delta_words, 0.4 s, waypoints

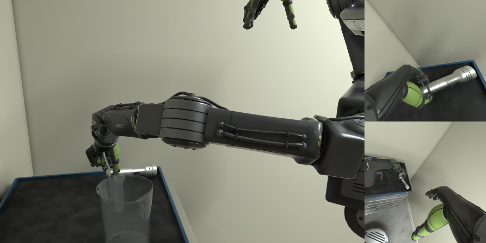R 217 -2 870, 0 100 0, -84 0 54, 96, tips 15 -12 123, 21 106 124, 4 106 125, -13 107 122, -28 104 102. L -203 420 920, 17 98 12, 61 -1 -79, 23, tips 15 -27 124, 24 -64 125, 6 -65 125, -9 -40 59, -21 -40 54. Camera 1437, 0 28 96, 100 -1 0

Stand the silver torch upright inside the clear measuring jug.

R right 0 tipaway 0 L right 21 up 61 away 16 tipnear 10 tipleft 12 close 16t503469489i498515495m500515494r500500499l500499498
